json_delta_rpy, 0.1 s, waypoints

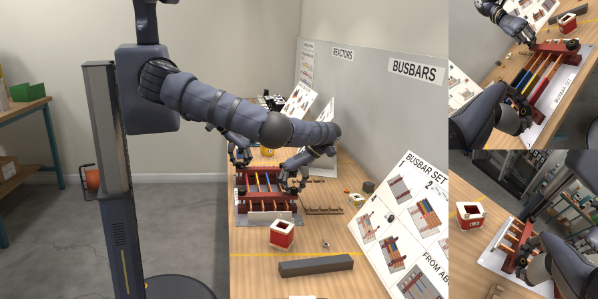R 483 -232 942, 0 -1 -100, -96 29 0, 22, tips 15 28 124, 24 64 125, 7 66 125, -10 40 62, -21 39 56. L 365 24 942, 0 1 -100, -79 61 0, 20, tips 16 -29 124, 24 -64 125, 6 -65 125, -10 -40 62, -21 -39 56. Base. Camera 22 -1133 1464, 22 91 -36, 97 -24 -1

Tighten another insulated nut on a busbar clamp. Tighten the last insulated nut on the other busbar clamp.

{"right": {"position": {"x": 0.4, "y": 0.3, "z": 0.0}, "rotation": {"roll": 0.3, "pitch": -0.1, "yaw": -24.8}, "grip": 0.07, "thumb": {"thumb_x": 1.4, "thumb_y": 15.1, "thumb_z": -4.5}, "index": {"index_x": -1.1, "index_y": -8.1, "index_z": -2.4}, "middle": {"middle_x": -0.4, "middle_y": -6.2, "middle_z": -2.2}, "ring": {"ring_x": -0.1, "ring_y": 0.1, "ring_z": -1.2}, "little": {"little_x": 0.0, "little_y": 0.0, "little_z": -1.9}}, "left": {"position": {"x": 0.4, "y": -0.3, "z": 0.0}, "rotation": {"roll": -0.5, "pitch": 0.3, "yaw": -25.5}, "grip": 0.05, "thumb": {"thumb_x": -0.4, "thumb_y": -14.8, "thumb_z": -3.9}, "index": {"index_x": -1.1, "index_y": 6.0, "index_z": -1.4}, "middle": {"middle_x": -0.1, "middle_y": 7.4, "middle_z": -2.6}, "ring": {"ring_x": 0.0, "ring_y": 0.0, "ring_z": -2.6}, "little": {"little_x": 0.0, "little_y": 0.0, "little_z": -1.9}}}
